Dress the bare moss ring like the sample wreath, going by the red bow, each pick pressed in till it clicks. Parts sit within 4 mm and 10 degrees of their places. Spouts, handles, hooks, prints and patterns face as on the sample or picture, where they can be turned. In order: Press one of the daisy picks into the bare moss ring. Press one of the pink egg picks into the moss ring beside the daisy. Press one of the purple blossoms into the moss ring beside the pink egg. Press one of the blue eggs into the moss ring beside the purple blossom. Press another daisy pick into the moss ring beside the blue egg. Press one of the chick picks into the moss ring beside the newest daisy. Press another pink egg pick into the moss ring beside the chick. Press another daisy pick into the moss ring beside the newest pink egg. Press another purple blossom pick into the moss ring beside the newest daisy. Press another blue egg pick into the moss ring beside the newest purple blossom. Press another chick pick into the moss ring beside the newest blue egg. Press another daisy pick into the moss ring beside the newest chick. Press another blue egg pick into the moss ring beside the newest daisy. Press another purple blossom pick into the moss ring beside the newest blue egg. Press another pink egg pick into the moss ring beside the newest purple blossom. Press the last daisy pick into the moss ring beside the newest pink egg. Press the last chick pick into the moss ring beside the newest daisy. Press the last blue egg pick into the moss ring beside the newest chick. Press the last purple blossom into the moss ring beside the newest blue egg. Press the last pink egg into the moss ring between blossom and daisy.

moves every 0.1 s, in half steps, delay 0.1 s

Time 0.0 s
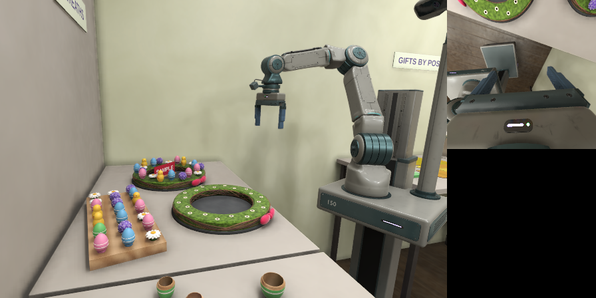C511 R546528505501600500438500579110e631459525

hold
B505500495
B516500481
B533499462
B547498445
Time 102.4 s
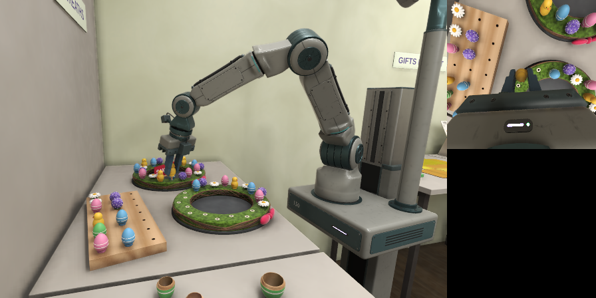C511 R460562456477595520567500575024e551470425

R541524539502532500500e505508482
R528544528502524500500e491516485
R517552517500514498500e483518489
R509544509
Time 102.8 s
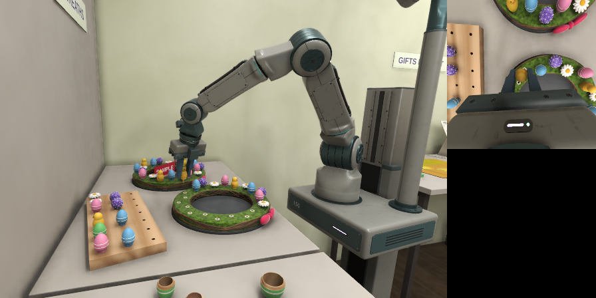C511 R468568463482595525581500559024e552471422

R502530502500500500500
hold
hold
hold
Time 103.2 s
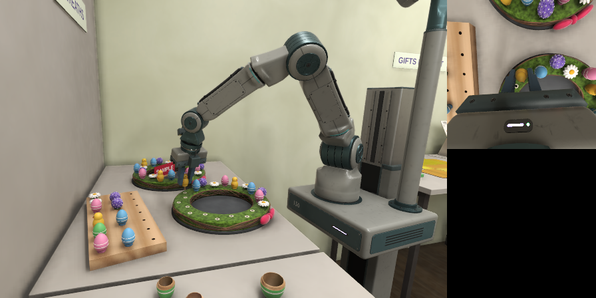C511 R468574464482595525581500559024e550473421

R502506500
R502514500
R502522500
R500522500
R500514502
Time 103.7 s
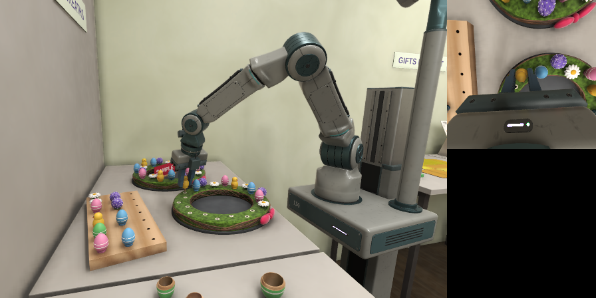C511 R469576463482595525581500559024e549474420

R500506502
hold
hold
R500510500
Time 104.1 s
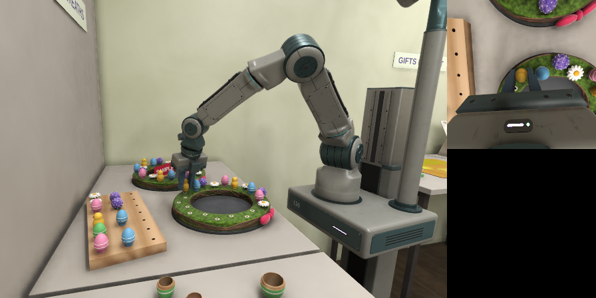C511 R469578464482595525581500559024e548475420

R500522500
R500530500
R500530500
R502532500
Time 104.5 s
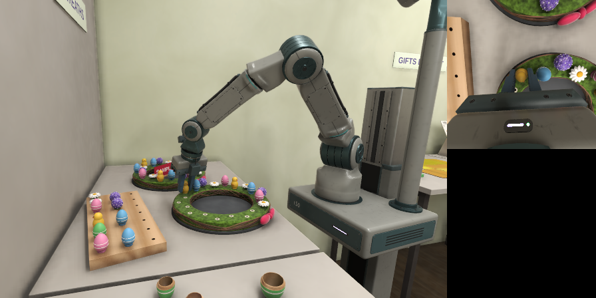C511 R468580464481595525581501559024e547476420

hold
hold
hold
R502510500
R502498500
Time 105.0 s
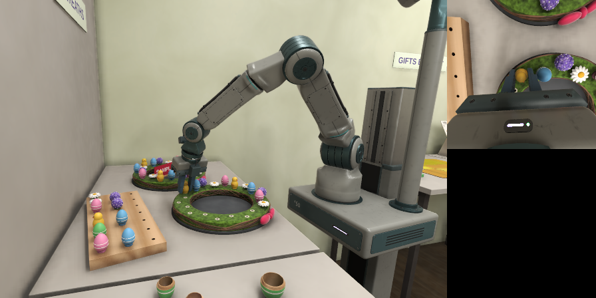C511 R468581464481595526581501559025e547476420

R502494500
hold
hold
R502494500500500498511
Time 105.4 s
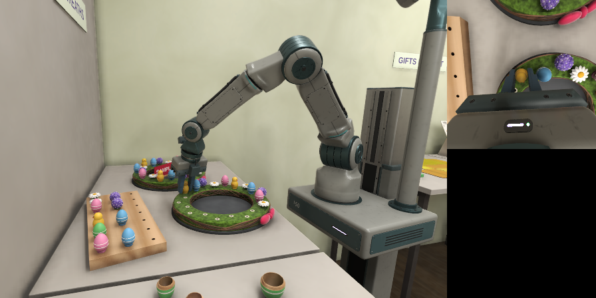C511 R468581464482595525581500559025e547476421

hold
hold
hold
R500488500
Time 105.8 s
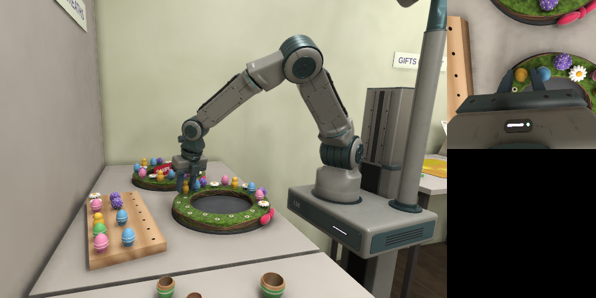C511 R469580464482595525581500559036e547475421

R500466500
R496446500
R492440497500496502500
R475452490502490502511
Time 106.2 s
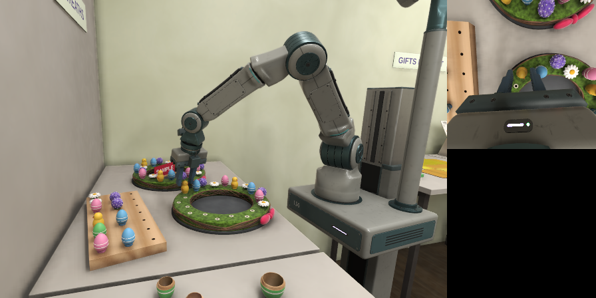C511 R468572464482595525581500559036e550473421

R450474480502484502500
R423494470504478502500
R403502464504472502500
R394502458502470504500
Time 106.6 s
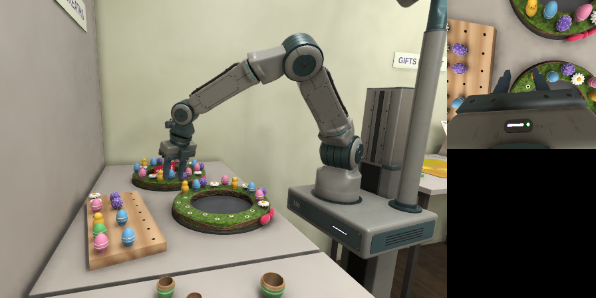C511 R457567459478594524573499569047e548474422

R390500459502470504500
R390500459502470506500e441556509
R390500459502470506500
R390502457502468506500
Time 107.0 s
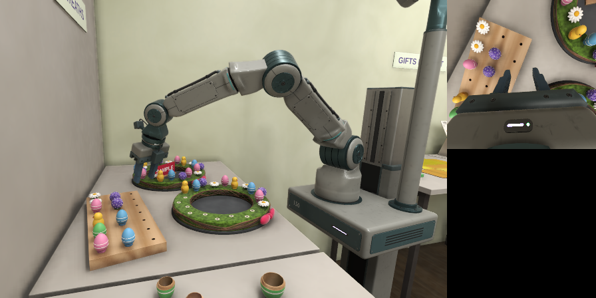C511 R434567451471593521556499583047e536484424

R390500457500468506500
R395504460500470506500
R405510463500474506500
R424518472500478504500
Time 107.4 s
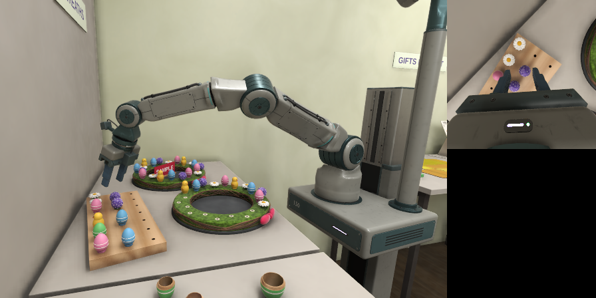C511 R412568443464592515538499593047e522499430

R448520480500484504500
R471516490500490502500
R490508495
hold
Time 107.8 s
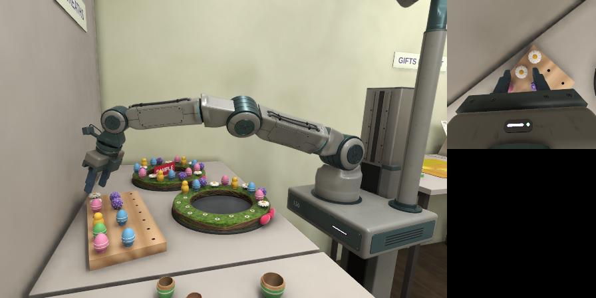C511 R403572439462592512528499596047e513515437

hold
hold
R498528500
R498556500
